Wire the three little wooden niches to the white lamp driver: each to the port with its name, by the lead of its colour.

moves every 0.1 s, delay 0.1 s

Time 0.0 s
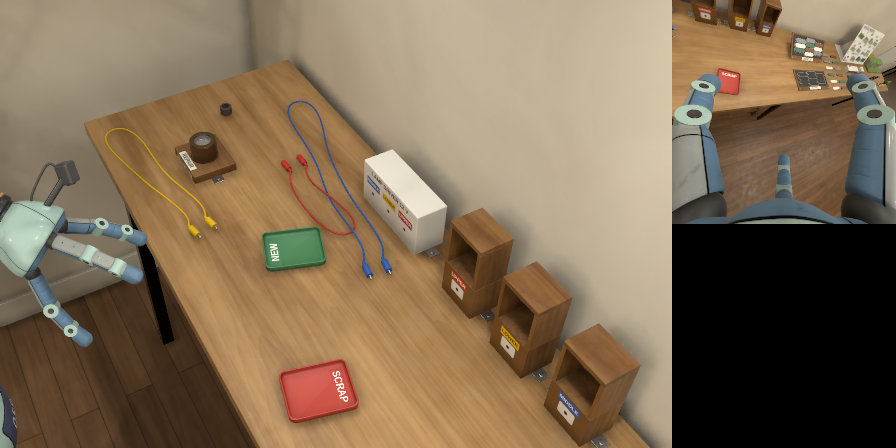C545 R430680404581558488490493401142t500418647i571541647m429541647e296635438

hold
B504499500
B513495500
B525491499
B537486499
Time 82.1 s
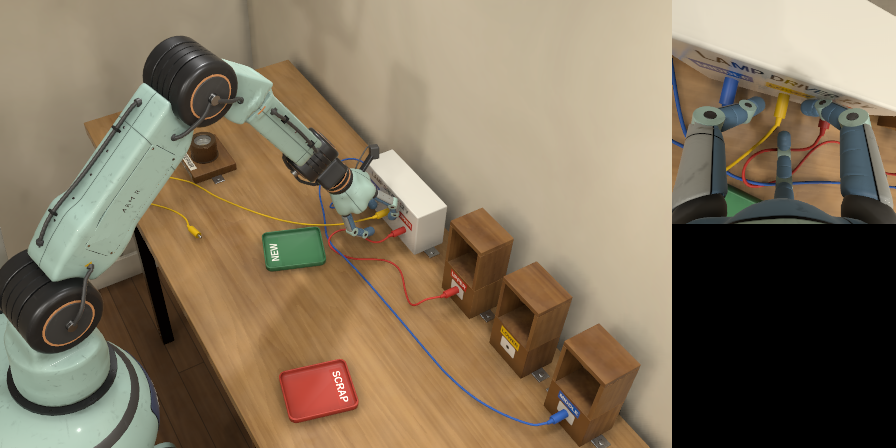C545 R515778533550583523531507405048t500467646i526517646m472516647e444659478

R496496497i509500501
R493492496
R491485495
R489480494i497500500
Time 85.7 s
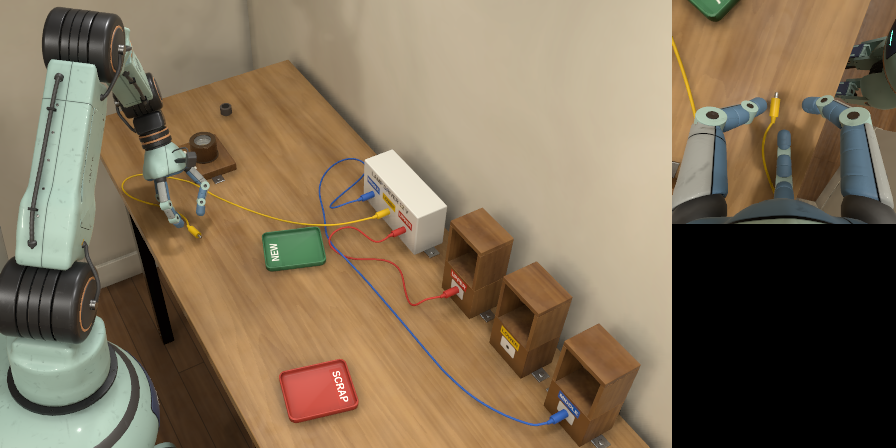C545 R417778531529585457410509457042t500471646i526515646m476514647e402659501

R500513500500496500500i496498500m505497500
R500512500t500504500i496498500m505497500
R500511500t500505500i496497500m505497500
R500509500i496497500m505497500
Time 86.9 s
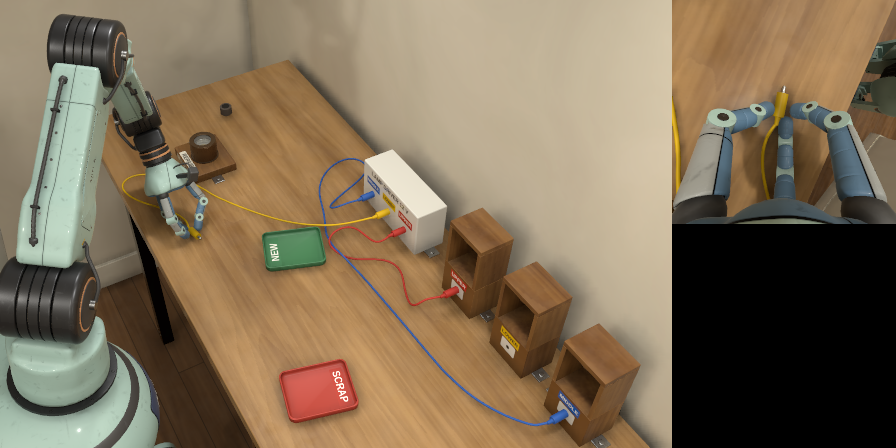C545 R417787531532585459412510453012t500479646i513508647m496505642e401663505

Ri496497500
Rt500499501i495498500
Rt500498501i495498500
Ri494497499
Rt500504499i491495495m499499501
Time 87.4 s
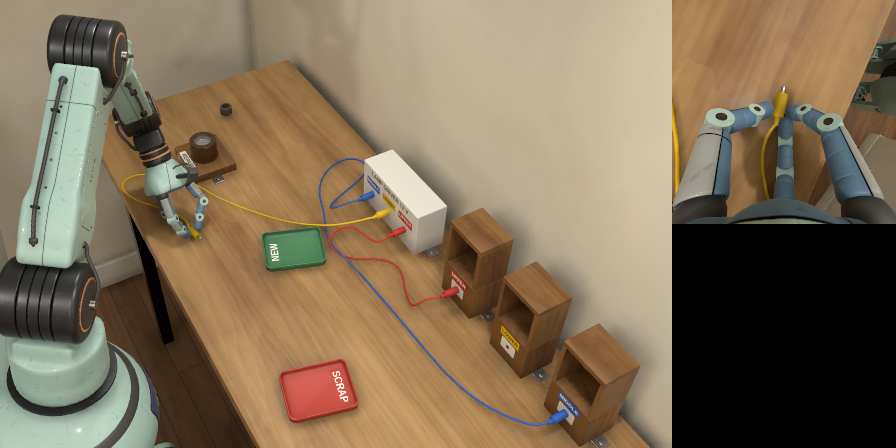C545 R417787531532585458412510453009t500478646i509504648m496504642e401663505

Rt500518492i475486480m515490489
R502505500t500530482i463479462m527483474
R503493499t500534478i461479456m530481467
R506479500500498501500t500532479i462479457m530482468
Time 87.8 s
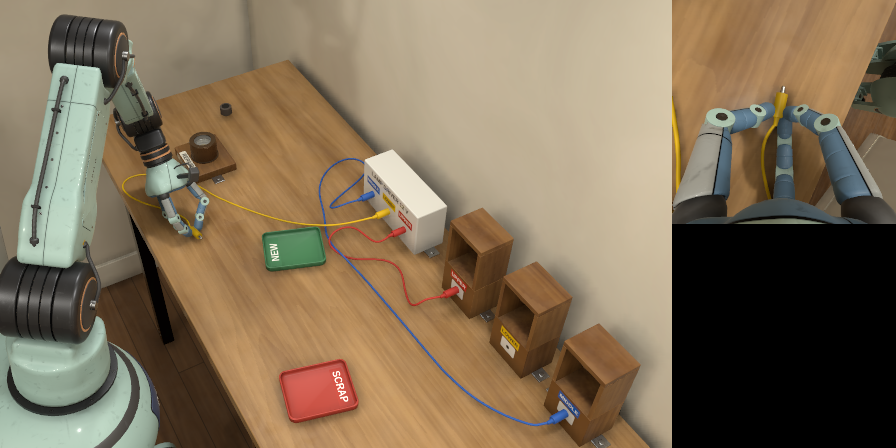C545 R418785531531585458412509453004t500482644i506503646m497504642e401663504

R520470502502495499500t500529482i464479461m528482471
R535471504504492497500t500523487i468482470m523485479
R544477506505489496500t500521489i470483474m521486482
R548481508505488495500t500523487i469482470m523485479
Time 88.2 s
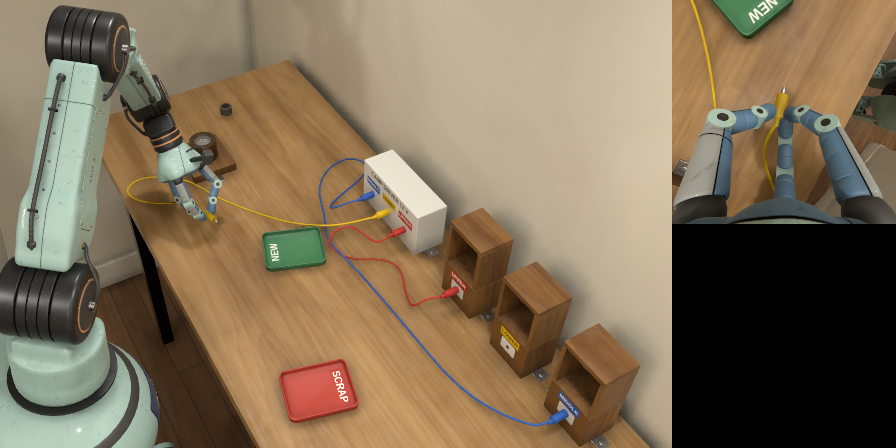C545 R431774533538586467418515444004t500482644i506503646m497504642e406654496

R549483508505488495500t500526484i466480465m526483474
R549483507504488494500t500529482i463479460m529481470
R549484507503488493500t500531480i462478457m530481467
R549484507503488493500
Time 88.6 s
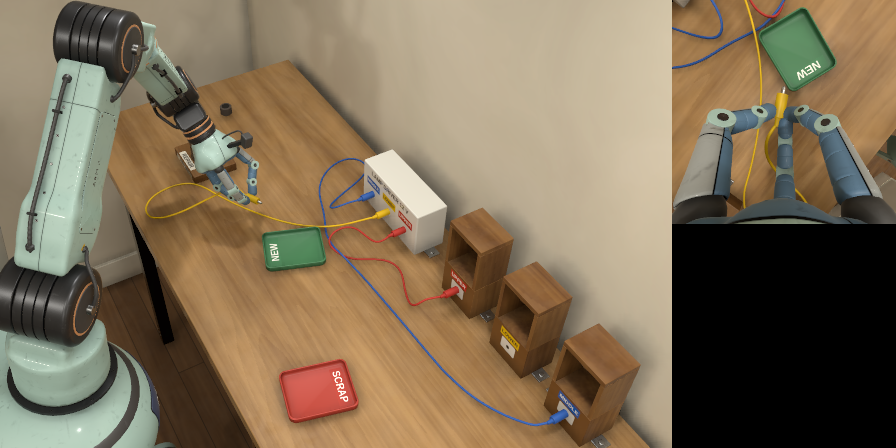C545 R453767537550584480431524432004t500482644i506503646m497504642e412650490

R549484505502487493500
R550485501500486493500
R549487492498486493500
R548490483496486493500
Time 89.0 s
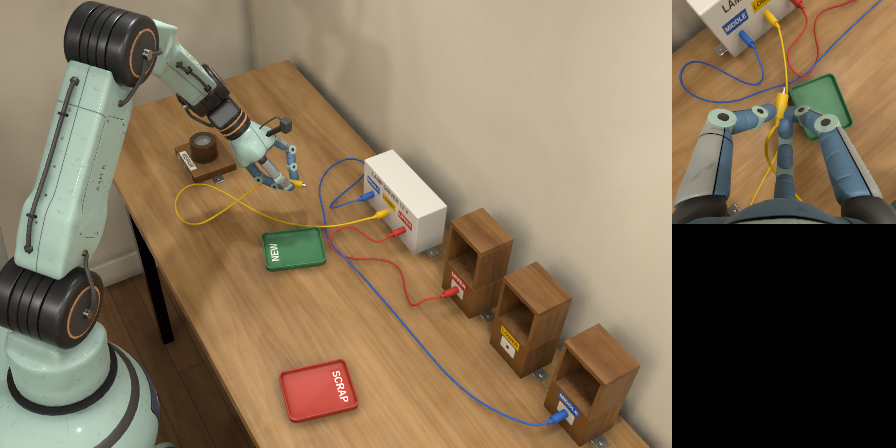C545 R478760536561579492451530418004t500482644i506503646m497504642e418648484

R544493473494487494500
R539496466492488496500
R535498462491489497500t500528482i463479461m528482471
R532500459491490497500t500523487i468482470m523484479
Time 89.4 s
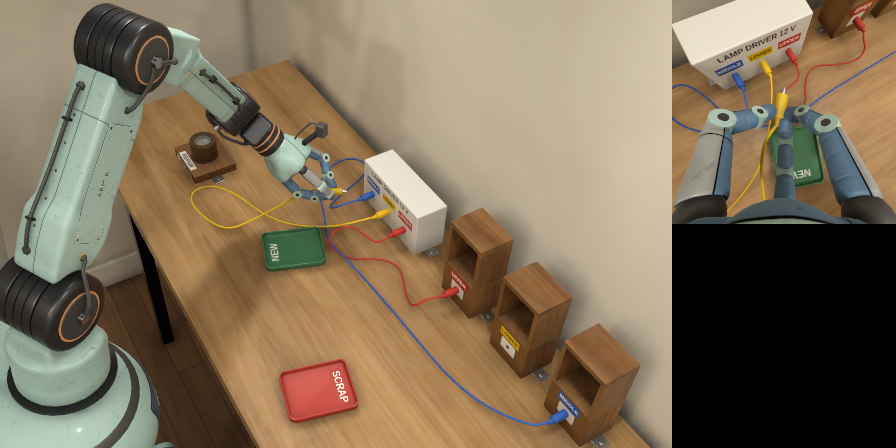C545 R493758524566575494466523409004t500482644i506503646m497504642e425645476

R531500457491491498500t500521489i470483473m521486481
R532500457491492499500
R532500457491492499500
R531500458491493499500
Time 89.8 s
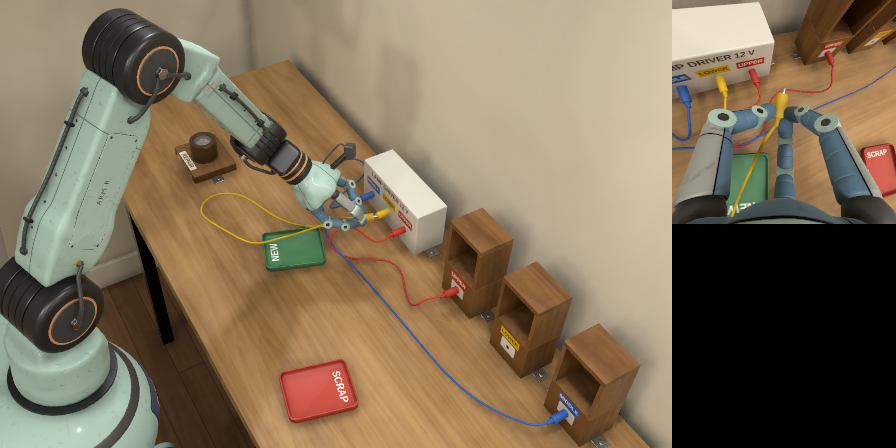C545 R509758503569572493481509402004t500481644i506503646m497504642e430643468

R531500458491493499500
R532501457491493499500
R531503458491493500500
R531505458491492500500
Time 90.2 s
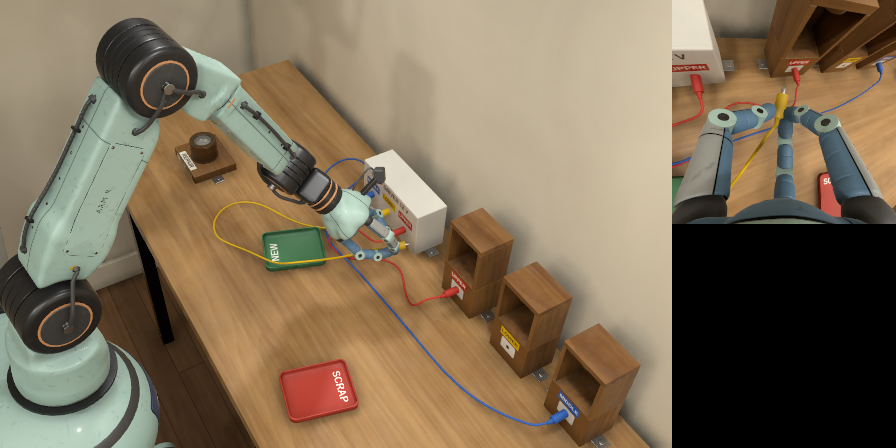C545 R523759484570571492492496400004t500481644i506503646m497504642e436643461

R532508458491492501500
R532511459491492501500
R532515460490492502500
R531518461490492502500t500524487i468482470m523485479
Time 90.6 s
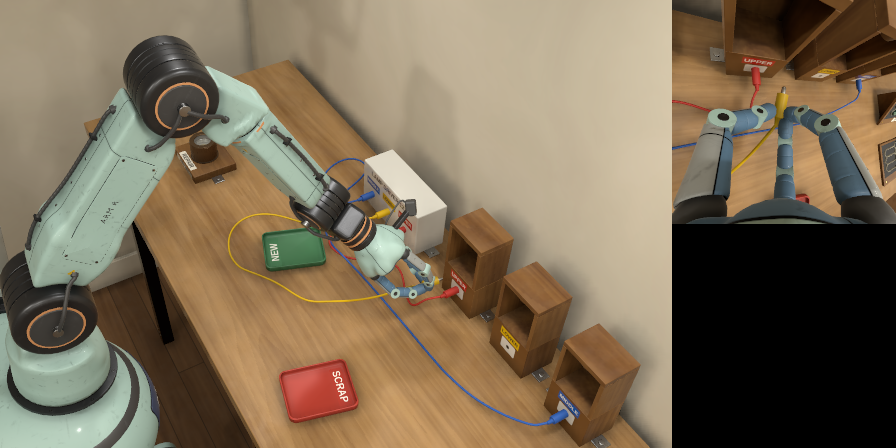C545 R536763468569572490503484401004t500481644i506503646m497504642e445647455

R531521462490491503500t500527484i465480465m526483474
R529522464491491503500t500530481i463479459m529481469
R527521467492491503500t500531480i462478457m530480467
R525519470492492502500
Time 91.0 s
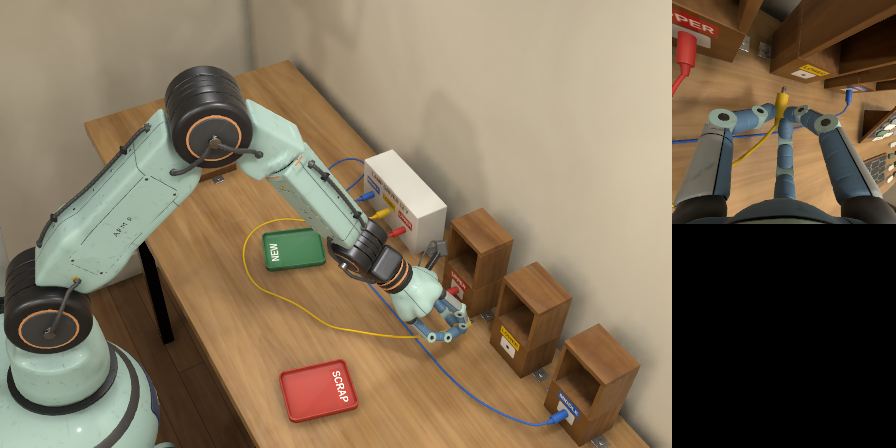C545 R550774451567574490519470407004t500482644i506504646m497504642e457655449

R521516474493493502500t500529481i463479460m529481470
R515512481495495502500t500526485i466480466m526483475
R508506489497497500500t500523487i469482471m523485479
Rt500521488i470483473m522485481
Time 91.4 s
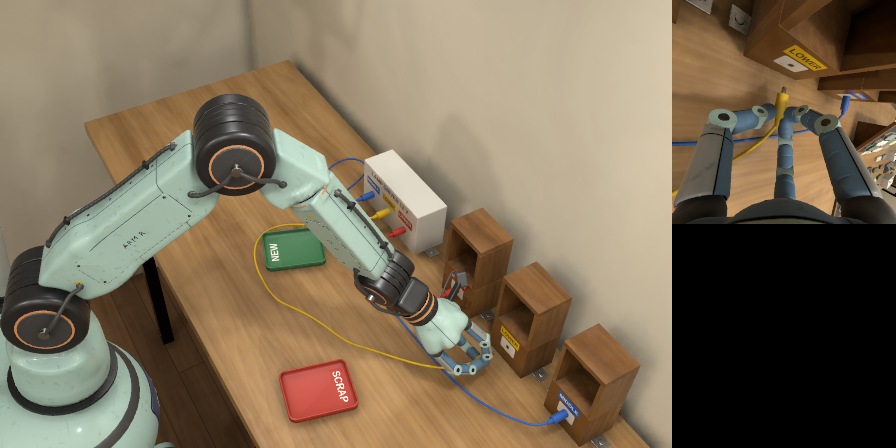C545 R556778444566574489526464410004t500482644i506504646m497504642e463661445

R500500500500500500500
hold
Rt500522488
hold
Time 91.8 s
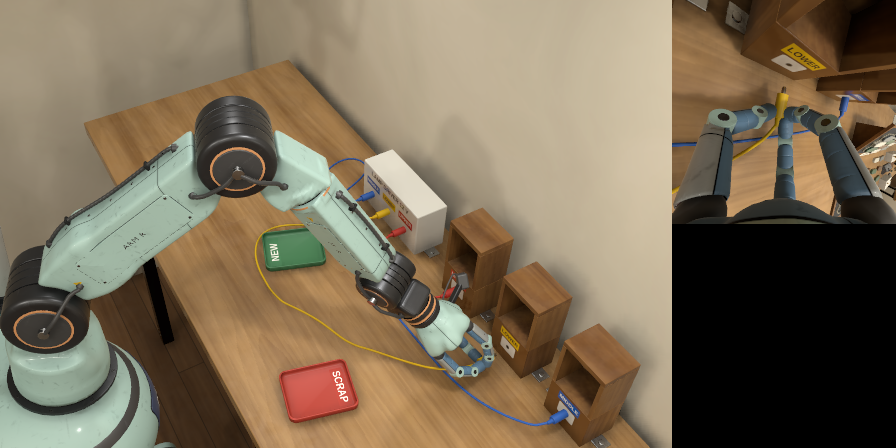C545 R556778444566574489526464410004t500482644i506504646m497504642e463661445

R503500503500501500500
R507499506500502500500
R508499507500502500500
R508499506
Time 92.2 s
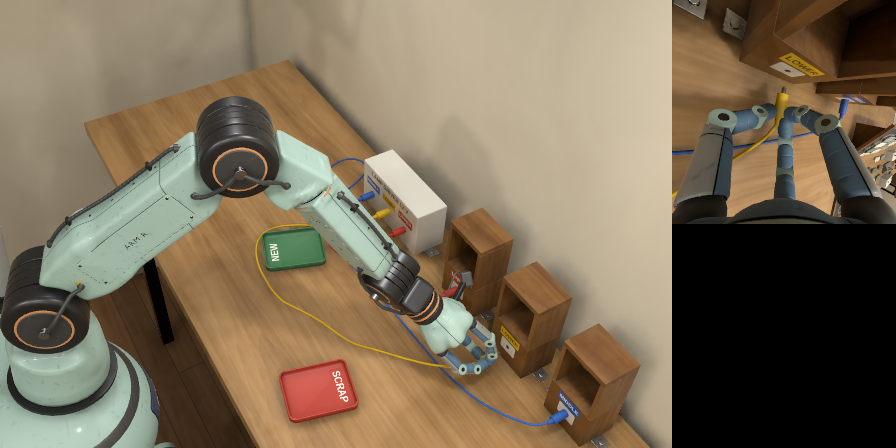C545 R558778446566574488524464410004t500482644i506504646m497504642e463662446

R507499504
R505499503
R504500503
R505500502
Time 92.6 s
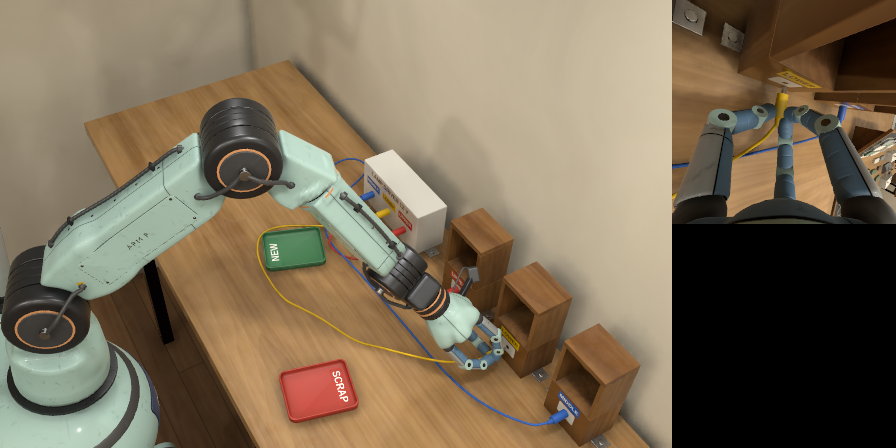C545 R561778447566574488524464410004t500482644i506504646m497504642e464663447

R506500502
R506500503
R507499505t500523487i468482470m524484478
R509499505t500526484i465480465m527482474
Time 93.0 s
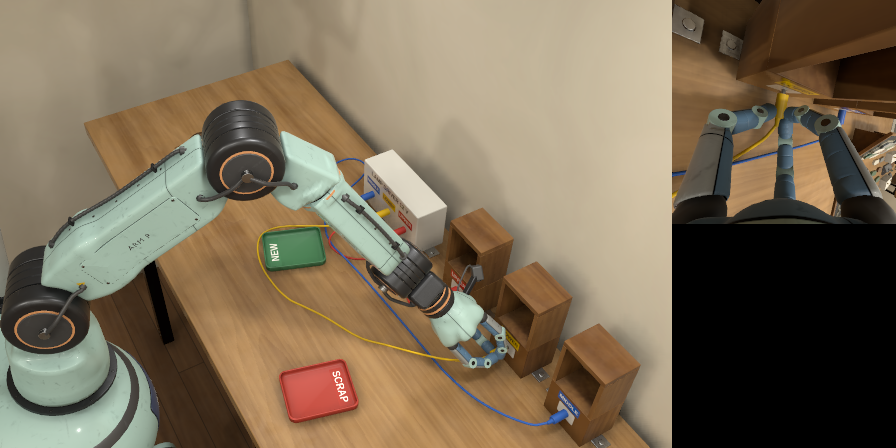C545 R562778448566575488524464410004t500482644i506504646m497504642e465664447

R510500505t500529481i463478459m530481469
R510501505t500531480i462478457m531480467
R508499505501500499500m531480466
R507499504t500530480
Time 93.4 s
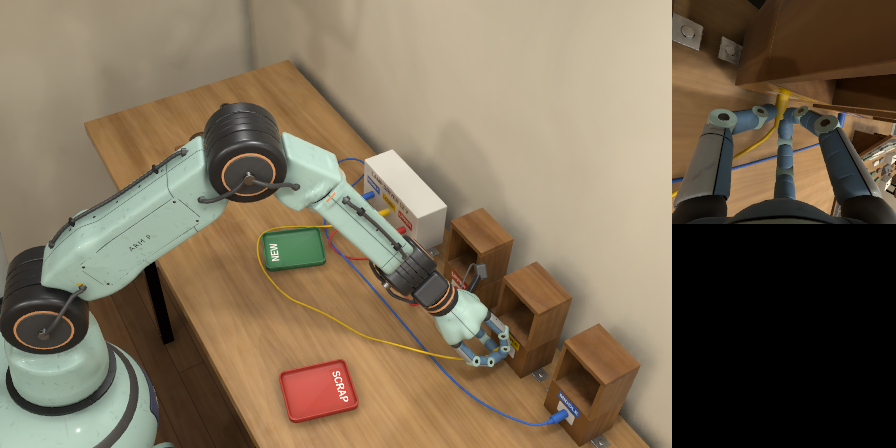C545 R563778449565575488524465409004t500483644i505504646m496504642e466665448

R503499501
R499499499
hold
hold
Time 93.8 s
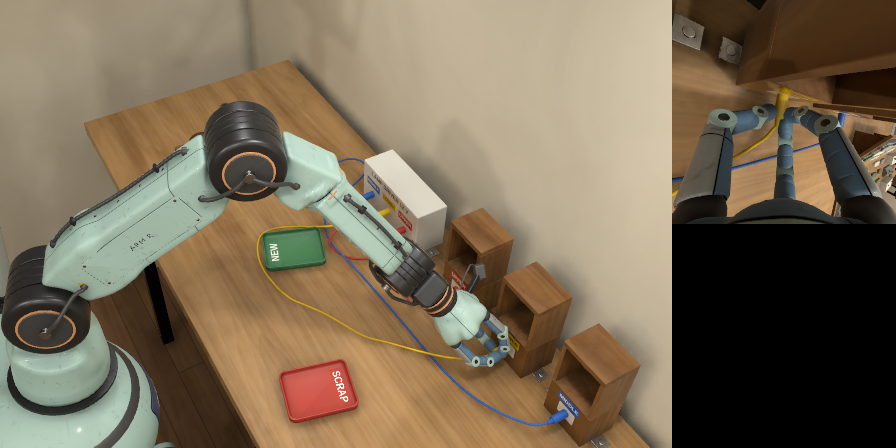C545 R563778449566574488524465409004t500483644i505504646m496504642e465665447

R500500500
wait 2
Rt500528483i465479462m529481471
Rt500518490i476485477m518488484
Rt500497499i503501495m493502499
Rt500482502i524514500m473513504
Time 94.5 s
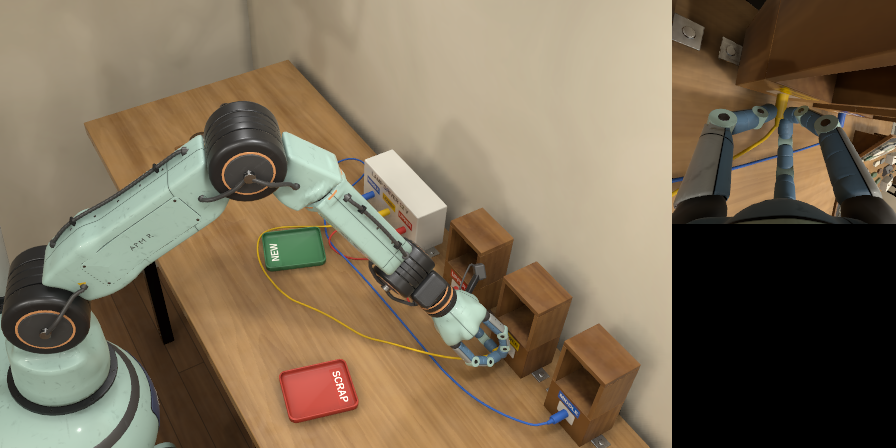C545 R563778449566574488524465409004t500482644i506504646m496504642e465665447

Rt500479502i526515501m471514505
Rt500482503m475513505
Rt500493501m489507501
Rt500499500i507503501
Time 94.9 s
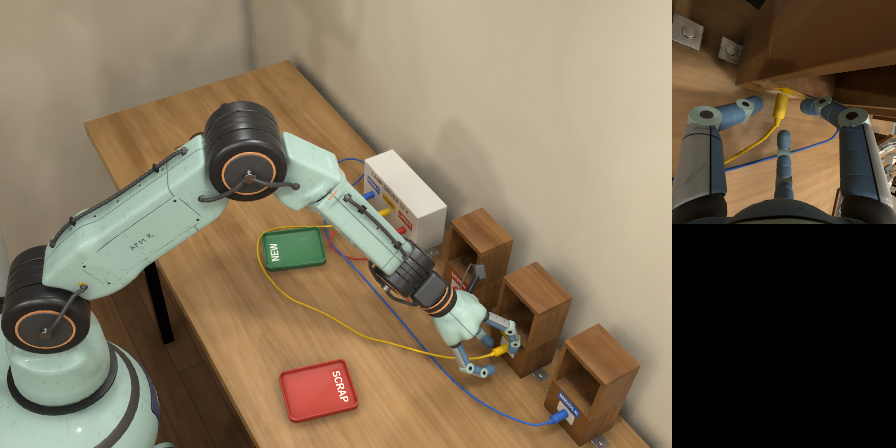C545 R563778449566574488523465409055t500461647i527517646m469518647e465665447

Rt500501500i507502501m499501500
Ri508502501
R500499500i509502501
R499499499i510503502
R498499498i510502502
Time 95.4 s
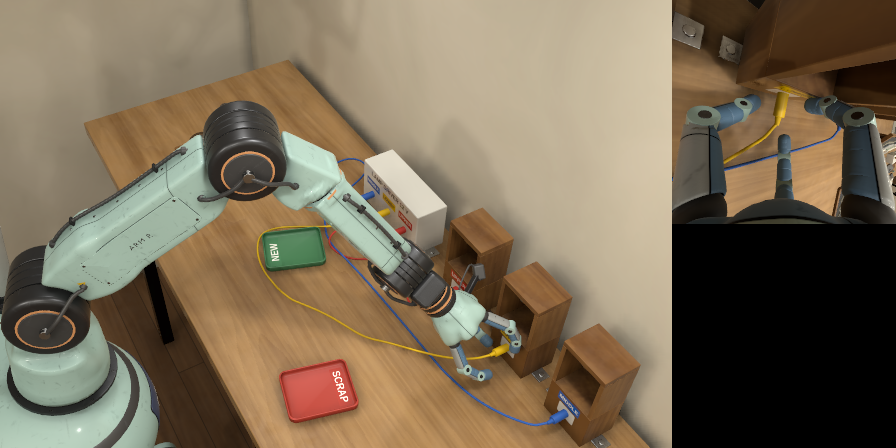C545 R562778448566574488523465409059t500462647i531519646m467520647e465664447

R496496497i509502502
R493492496i508502501
R491486495
R489480494i499499500
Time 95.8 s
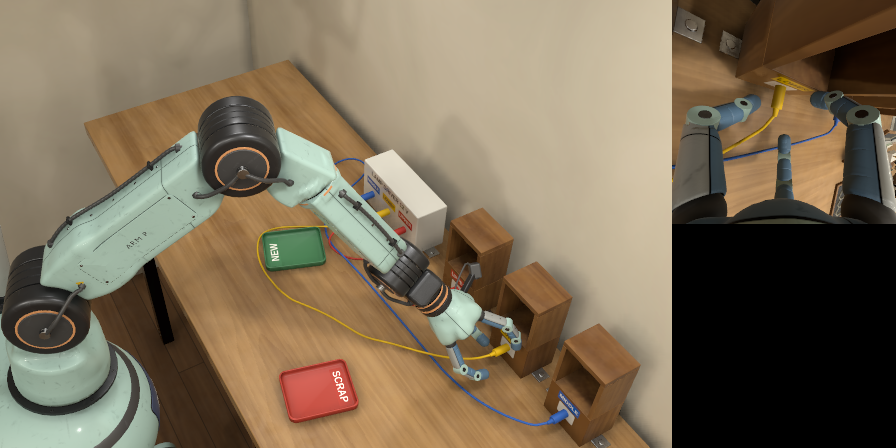C545 R560774447566574488523465409064t500462647i539521647m467520647e462660446

R488476493i495498499
R485474491i494498499
R478472488
R473470485
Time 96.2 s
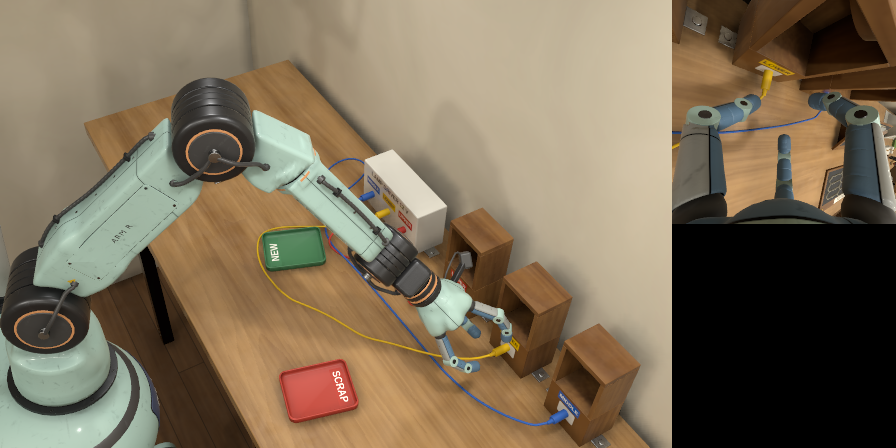C545 R553763443566574489523465409061t500462647i534519647m467520647e453650444

R472470483
R473473484
R477478487
R482483490
